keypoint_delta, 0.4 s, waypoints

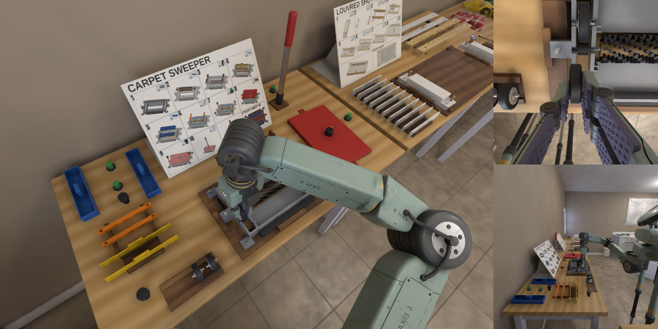R -2 581 273, 0 100 -1, 81 1 58, 13. Base. Camera 694, 2 82 57, 100 -2 0

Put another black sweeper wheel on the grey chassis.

R508526505505500505497499500
